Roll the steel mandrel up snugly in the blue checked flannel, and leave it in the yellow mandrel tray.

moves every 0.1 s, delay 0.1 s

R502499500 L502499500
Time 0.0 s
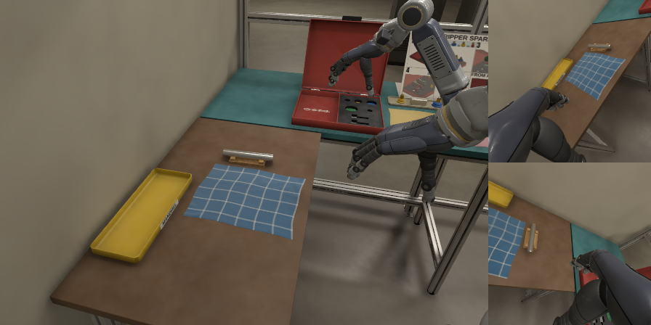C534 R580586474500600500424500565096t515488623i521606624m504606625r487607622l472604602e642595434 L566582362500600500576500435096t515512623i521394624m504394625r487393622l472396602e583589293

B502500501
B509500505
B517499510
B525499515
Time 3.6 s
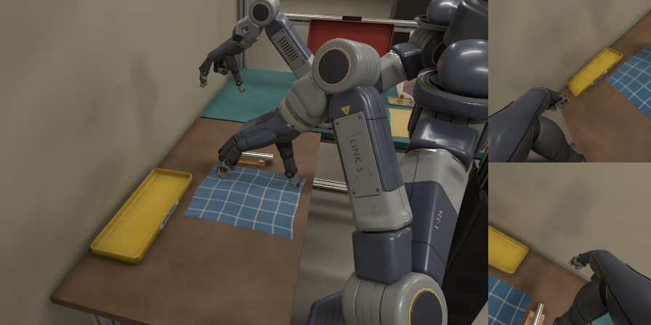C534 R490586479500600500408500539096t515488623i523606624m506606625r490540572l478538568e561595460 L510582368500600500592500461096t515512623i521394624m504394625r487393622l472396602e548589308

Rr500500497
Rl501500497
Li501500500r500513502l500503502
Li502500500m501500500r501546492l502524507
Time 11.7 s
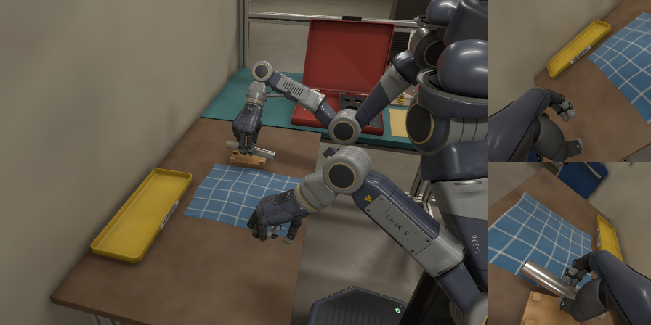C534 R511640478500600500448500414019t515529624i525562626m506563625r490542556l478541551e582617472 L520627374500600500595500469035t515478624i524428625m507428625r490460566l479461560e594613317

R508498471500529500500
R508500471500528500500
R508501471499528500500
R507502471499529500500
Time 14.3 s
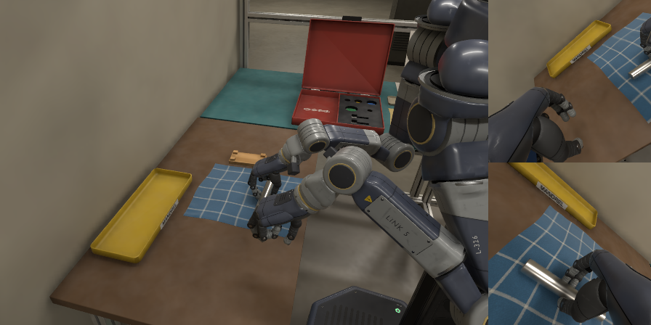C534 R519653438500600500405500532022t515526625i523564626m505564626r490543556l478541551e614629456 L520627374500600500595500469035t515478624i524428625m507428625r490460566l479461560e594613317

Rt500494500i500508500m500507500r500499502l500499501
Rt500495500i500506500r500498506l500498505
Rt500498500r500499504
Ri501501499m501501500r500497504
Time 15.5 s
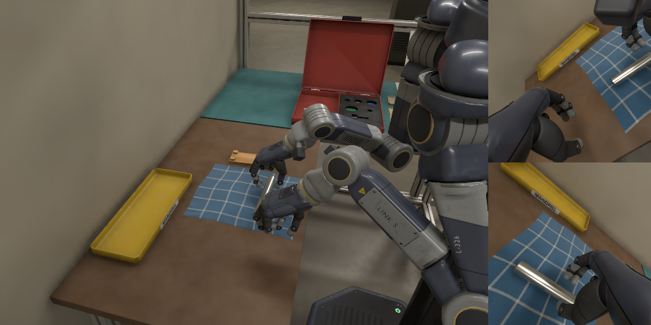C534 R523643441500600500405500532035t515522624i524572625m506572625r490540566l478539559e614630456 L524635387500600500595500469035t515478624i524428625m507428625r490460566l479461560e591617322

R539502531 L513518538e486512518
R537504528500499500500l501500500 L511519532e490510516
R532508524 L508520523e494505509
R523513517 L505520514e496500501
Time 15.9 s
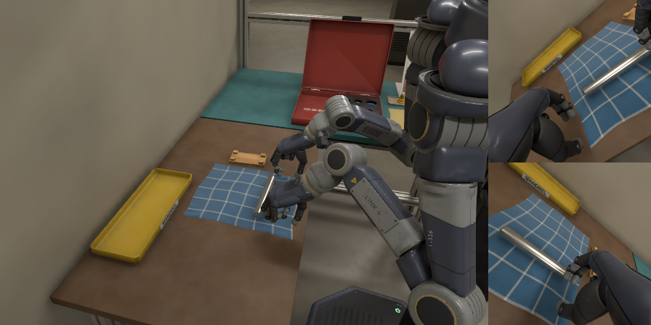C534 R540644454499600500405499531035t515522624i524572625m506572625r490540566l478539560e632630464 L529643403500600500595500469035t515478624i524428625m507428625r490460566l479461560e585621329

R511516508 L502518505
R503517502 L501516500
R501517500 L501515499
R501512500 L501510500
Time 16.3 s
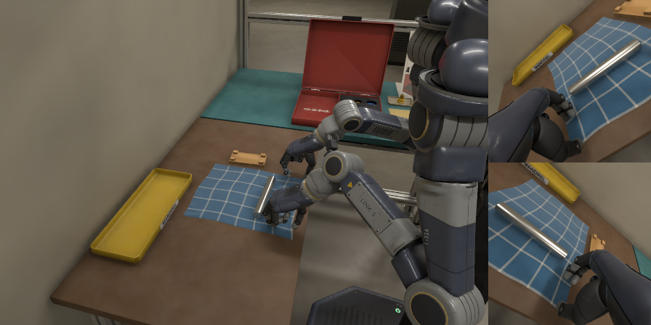C534 R546651458500600500405500531035t515522624i524572625m506572625r490540566l479539559e643628467 L530651407500600500595500469035t515478624i524428625m507428625r490460566l479461560e584621328

R501505500 L501504500
hold
Rm500501500 Lm499500500
hold
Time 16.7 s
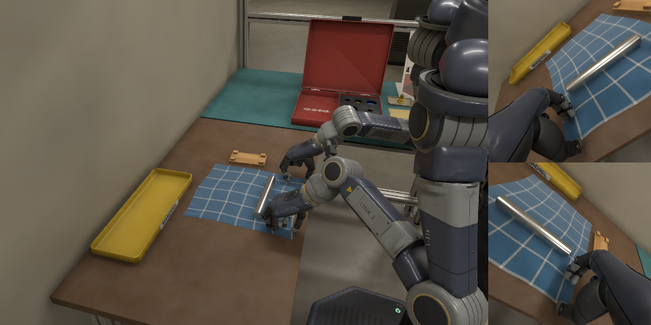C534 R546654458500600500405500531035t515522624i524572625m506572625r490540566l479539559e644627468 L530654407500600500595500469035t515478624i524428625m506428625r490460566l479461560e584620327

Rt500504500i500496500m500496500 Lt500496500i500504500m500505500
R500501500 L500501500
Rt500504500i500496500m500496500 Lt500495500i500504500
R499501500t500504500i500496500m500496500 L499501500t500496500i500504500m500505500
Rt500504500i500496500m500496500 Lt500495500i500504500m500505500
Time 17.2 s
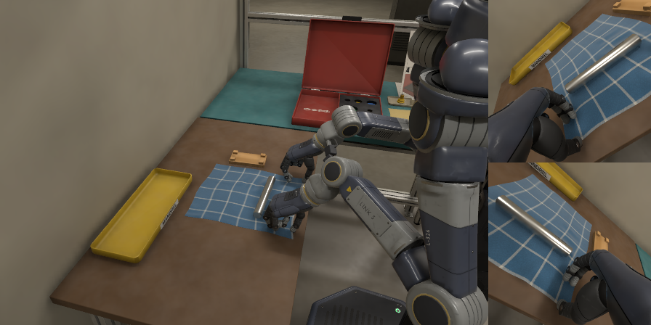C534 R546654458500600500405500531029t515524624i524568625m506568625r490540566l479539559e644628468 L530654407500600500595500469028t515475624i524432625m507433625r490460566l479461560e584620327

R499501501t500505500i500496500m500496500 L499501500t500495500i500505500m500505500
Rt500505500i500496500m500495500 Lt500495500i500505500m500505500
R499501501t500505500i500496500m500495500 L499501500t500495500i500505500m500505500
R499501501t500506500i500496500m500495500 Lt500494500i500505500m500505500
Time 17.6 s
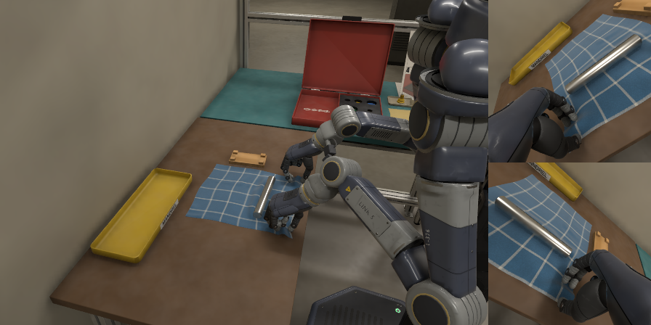C534 R546654458500600500405500531020t515527625i524563625m506562625r490540566l479539559e643628467 L530654407500600500595500469018t515471625i524437626m507440625r490460566l479461560e584621328

R499501501t500506500i500496500m500495500 L499501500t500494500i500506500m500505500
R499501501t500506499i500496500m500495500 Lt500494500i500506500m500505500
Rt500507499i500495500m500495500 L499501500t500494500i499507500m500505500
R499501501i500495500m500495500 Lt500494500i499507500m500505500
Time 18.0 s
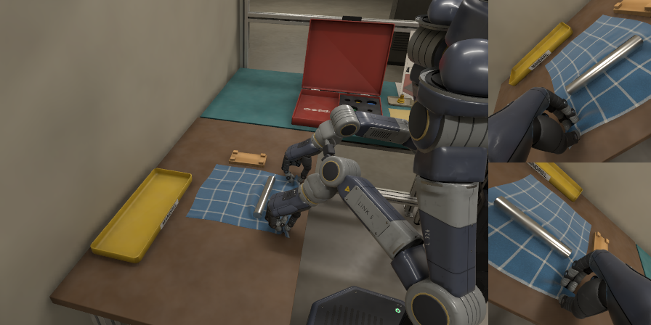C534 R545654459500600500405500531009t515533624i524558625m506556625r490540566l479539559e643628467 L529654408500600500595500469006t515465625i524442626m507446625r490460566l479461560e584621328

Rt500504500i500495500m500495500 Lt500494500i500508499m500505500
R501500500t500503500i500495500m500495500 L501500499t500493500i500509498m500506500
R502497500t500504500i500495500m500495500 L501498499t500492499
R502495500t500505500i499495499 L502496499t500490497i498506498m499505498
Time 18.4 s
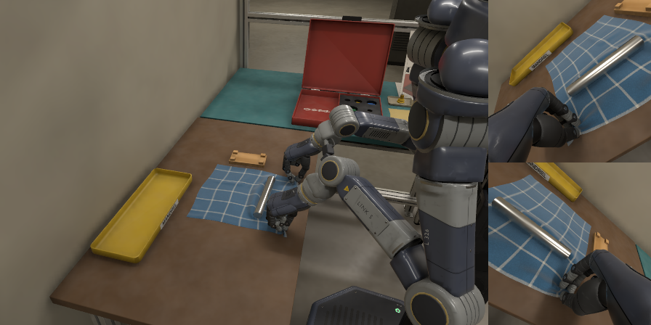C534 R545654459500600500405500531000t515537624i524552626m507551626r490540566l479539559e642628467 L529654408500600500595500469000t515462626i525449626m507449627r490460566l479461560e584621329

R502492499t500506500i499495499 L503493499t502478492i496511496m498512494r500499498l500500498
R503493499t500507500 L503493499t503466486i494516493m497516490r500500497
Rt501509497m499494497 Lt503464485i494516493m497517490r500500497l501500497
Rt502521492i497491496m498489494r500501498l500500498 Lr500500497
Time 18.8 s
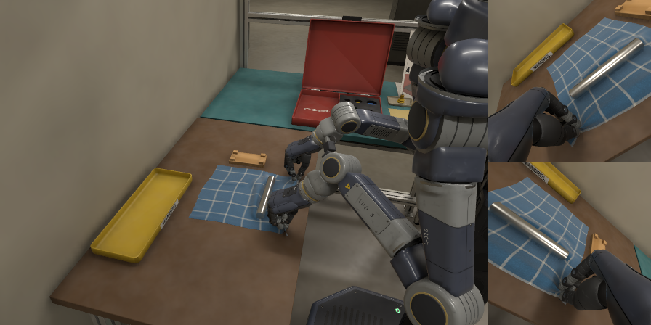C534 R545651459500600500405500531000t515538626i524549625m507550627r490540566l479539559e642628467 L529651407500600500595500469000t515460626i524451625m508450627r490460564l479461558e585621329

R501499500t503531486i495486494m497484491r500500497 Lr500500497l501499497
Rt504533484i495486493m498484490l500500497 Lr500500497
Ri495487494r500500497 Lr500500497l500500498
Rt504532485r500500497l501501498 Lr500499497l500500498
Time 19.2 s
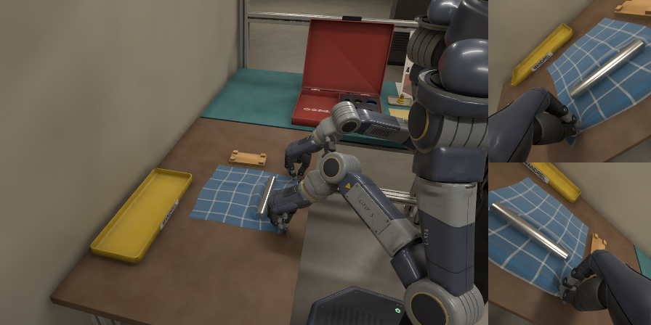C534 R545651459500600500405500531000t515540625i523548625m506549626r491540563l479539557e642628467 L529651407500600500595500469000t515459626i524450625m507450627r490460560l479460555e585621329

Rr500500497l501501498 Ll500500498
Rr500500497l500501498 Lr500499498l500499498
Rl500500498
R504500499r500501497l500500498 L505499499r500499498l500499499
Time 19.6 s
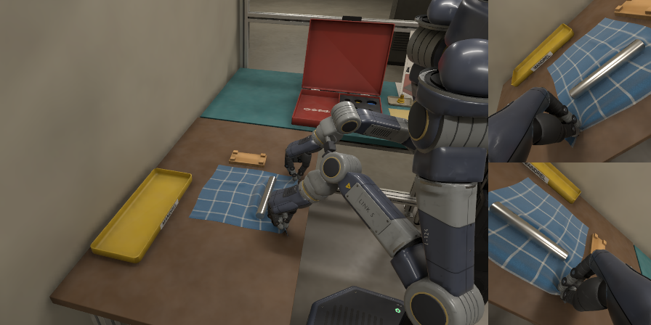C534 R545651459500600500405500531000t515540625i526547625m506549626r491540560l479541554e642628467 L529651407500600500595500469000t515459626i524450625m507450627r490459558l479460552e585621329

R511500497l500500498 L511500497l500499499
R516500496r499501498 L515500495r499499499
R517500495r499501499l500501499 L517500495r499498499e496491485
R517500495l500501499e513495511 L518500495
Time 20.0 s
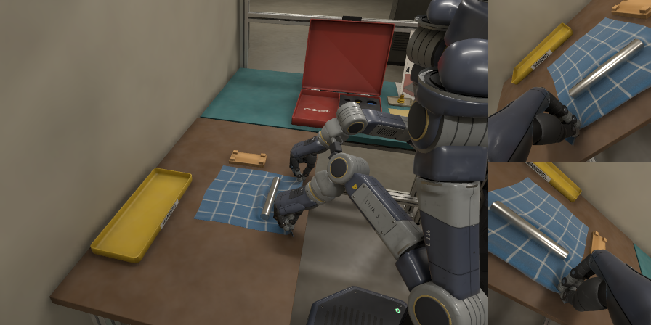C534 R550652457500600500405500531000t515540625i526547625m506549626r490541557l479541552e646627468 L534651406500600500595500469000t515459626i524450625m507450627r490458556l478459551e584619326

R517500495r500501499e513494512 L518500495
R517500495r500502499 L517500495
R518500495 L517500495
R517500495 L517500495
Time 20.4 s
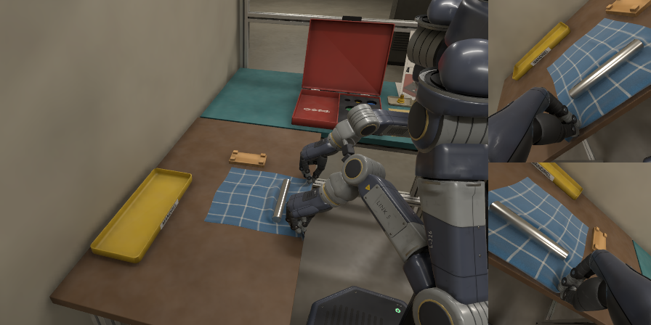C534 R557652455500600500405500531000t515540625i526547625m506549626r490543556l478542551e652624473 L541652404500600500595500469000t515459626i524450625m507450627r490457556l478459551e583615320

R516500496 L516500495
R508496498 L508496498
R496488501 L495488501
R485483505 L485483505
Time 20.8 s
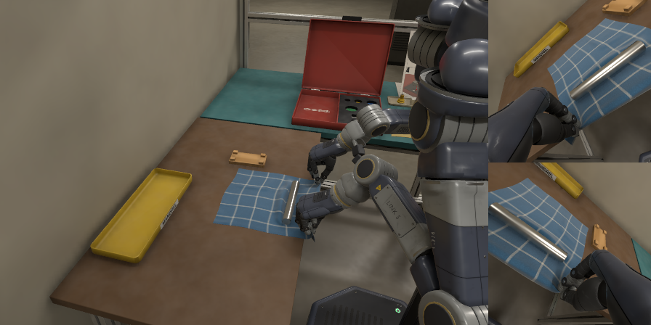C534 R561650453499600500405499531000t515540625i526547625m506549626r490543556l478542551e657622476 L545650402500600500595500469000t515459626i524451625m507450627r490457556l478459551e583613317

R479482507 L479482507
R476485507 L475485507e501518527
R474490508 L473489508e501518529
R473496508 L473496508e502516530
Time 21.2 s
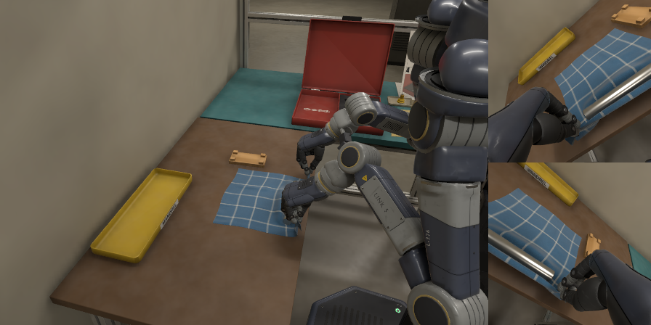C534 R552643457500600500405500531000t515540625i526547625m506549626r490543556l478542551e646627469 L535643405500600500595500469000t515459626i524451625m507450627r490457556l478459551e584620326

R473503508 L473504508e503512527
R477511508 L476512507
R482517506 L482517505
R488519504 L488519503
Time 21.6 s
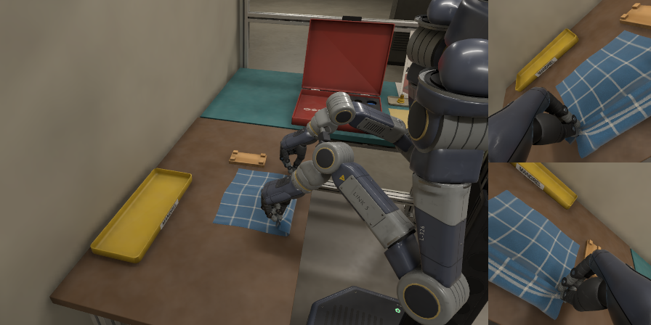C534 R540646460500600500405500531000t515540625i526547625m506549626r490543556l478542551e635630464 L524646409501600500595499469000t515459626i524451625m507450627r490457556l478459551e586625338

R494517502 L494518502
R499512500 L498512501
R501505500 L501505500
R501501500
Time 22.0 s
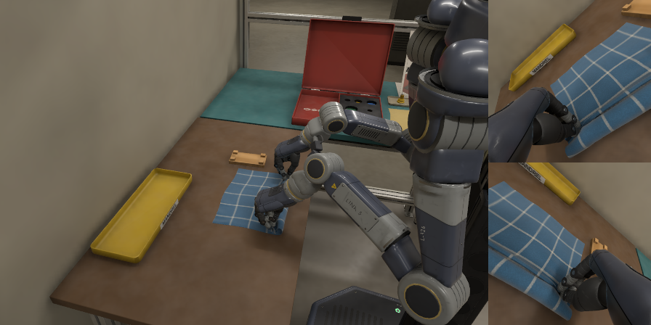C534 R538653461500600500405500531000t515540625i526547625m506549626r490543556l478542551e635630464 L521653410500600500595500469000t515459626i524451625m507450627r490457556l478459551e586625338

hold
hold
Rt503528487i494490495m499487492r500500501 Lt503469487i496513494m497515491r500500501
Rt502513494i497500499m500499496r500498503l500499501 Lt501486494i499502498m499503495r500500503l501502502
Rt501495498i500512501m501512499r500499505l501498506 Lt501506498i502490501m499490498r500502507l501502505
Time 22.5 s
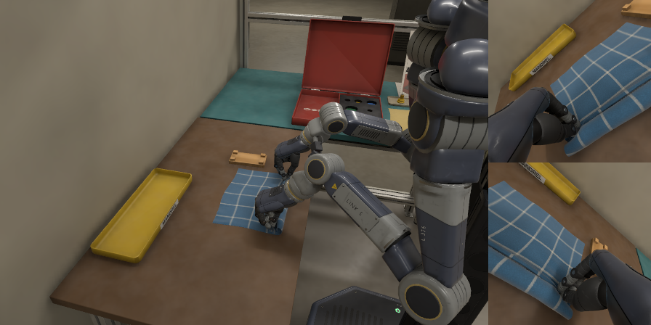C534 R538653461500600500405500531000t514540625i525548625m506549626r490543556l478542551e635630464 L521653410500600500595500469000t514459626i522450625m507450627r490457556l478459551e586625338

Rt501488500i501515501m501516500r500498505l500498505 Lt502512499i503489500m499485499r500502508l501502508
Rt500485501i500517501m500515501l500499503 Lt501514499i502483501m499486500r500502506l500501506
Rt500491501i500508500m500507501r500500502l500500502 Lt500510500i501491499m500493500
Ri500502499r500500502 Lt500503500r500500502
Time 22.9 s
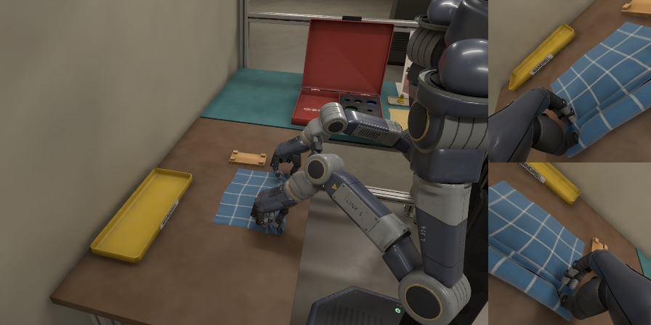C534 R538653461500600500405500531018t515531624i524564626m506564625r490541562l478539556e635630464 L521653410500600500595500469017t515469625i523438626m506436625r490459564l479461558e586625337

Rm500499500r500500502 Li500501499r500500501
Rr500500502l500500502
Rr500500502
R501495500 L500494500
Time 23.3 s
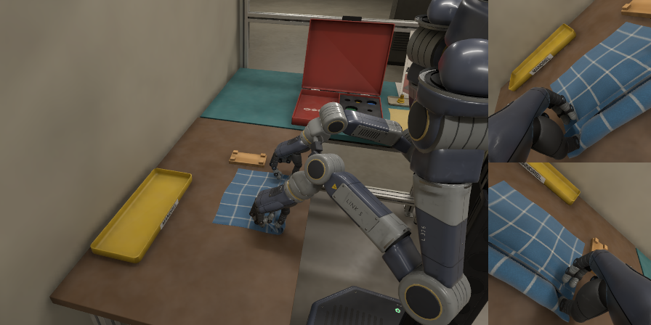C534 R538653461500600500405500531023t515528624i524566625m506566626r490541564l478539558e635630464 L521653410500600500595500469023t515472625i524434625m507434625r490460566l478461559e586625337

R501486500l501500501 L500486500
R502479497500500501500 L501479498
R505477492501500503500 L502474494
R509482481502500507500 L504472485
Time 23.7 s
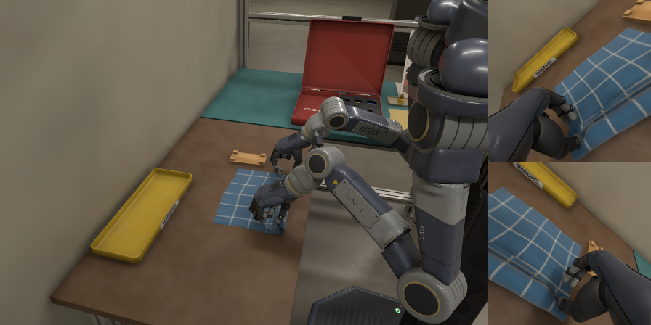C534 R538648461499600500405499531023t515528624i524566625m506566626r490541565l479539560e634630463 L521648410500600500595500469023t515472625i524435625m507434625r490460566l478461559e586626341

R515492468504500512500 L506472472e502496488
R519499459504500515500 L507473462
R520501456504500516500 L508473459
R519502457504499516500 L508474460
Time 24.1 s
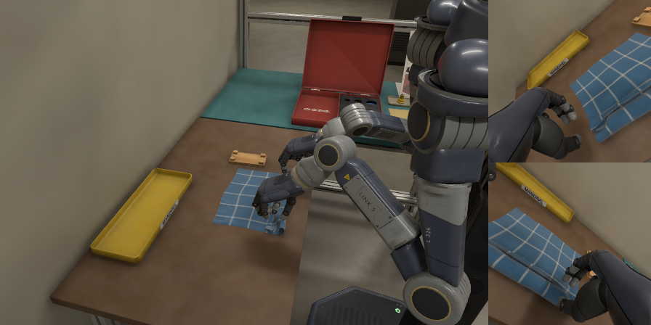C534 R542643448483598505406482530023t515528624i524566625m506565626r490541566l479539560e641628470 L523635398500600500595500469023t515472625i524435625m507434625r490460566l478461559e588625336

R518503458504499516500 L507475461e514493489
R516502464504500514500 L506479468e511496495
R512500473503500511500 L504488482e505499500
R507500484501500507500 L501496494e501500501
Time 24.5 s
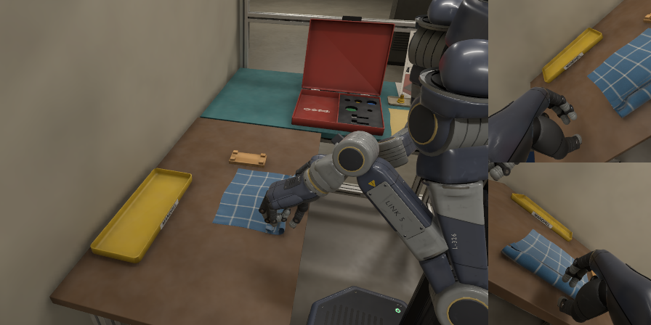C534 R549644430460591512413459527023t515528624i524566625m506565626r490541566l479539560e642627476 L525624382500600500595500469023t515472625i524435625m507434625r490460566l478461559e594622331

R503500494 Le499500501
hold
R501500500
hold
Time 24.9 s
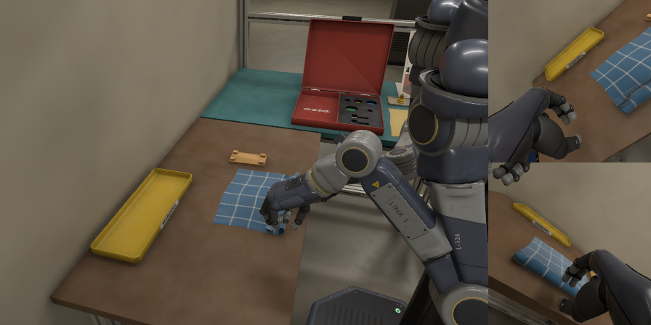C534 R550644426455588513416453527023t515528624i524566625m506565626r490541566l479539560e640627476 L525623380500600500595500469023t515472625i524435625m507434625r490460566l478461559e594622331

Rt504502500i500504501m500501500
Rt527513498i502523501m500512503r500499507l500500501
Rt546532485i503549492m500545502r498507532l499500516
Rt545549469i502560480m499564493r494547553l493521540
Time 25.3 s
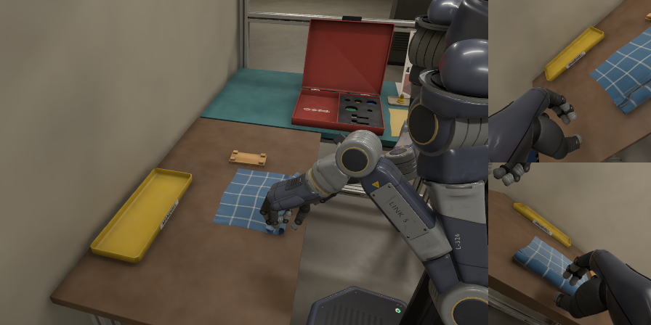C534 R551644425455588513416453527028t533534624i525581627m506574628r490539570l479539561e640627476 L525624380500600500595500469023t515472625i524435625m507434625r490460566l478461559e594622331

Rt520557458i501551473m498567476r490591532l482563536
Rt494546463i500526482m498540478r493589502l481577510
Rt486527479i500510492r500553482l486556488
Rt489510493i500505495m500508492l497522487
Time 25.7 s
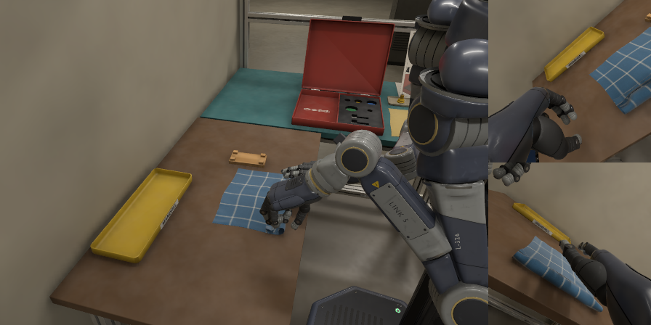C534 R550644426455588513416453527030t563598578i527639601m505647608r481631610l461607598e640627476 L525624380500600500595500469023t515472625i524435625m507434625r490460566l478461559e594622331

Rt495503499r501509491l501508493
Rt503498498i499500500m500498501r501502498l502503498
Rt503498498i499501499l501503498
Rt509495498l500502499
